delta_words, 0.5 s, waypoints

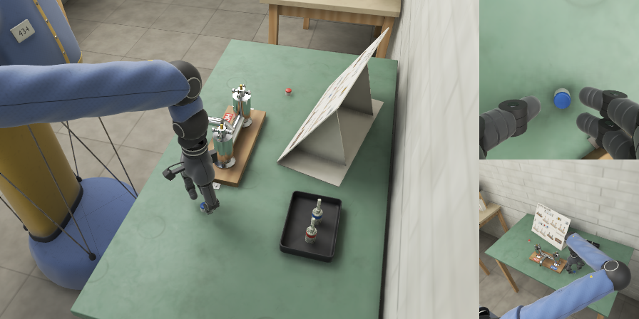R -123 846 676, 1 100 0, -47 1 88, 39, tips 0 -31 177, 15 30 178, -15 30 178. Base. Camera 894, -3 72 69, 100 3 0

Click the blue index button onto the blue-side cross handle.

R down 23 tipaway 0 close 12t500508499i500494499m500494499 B500500500
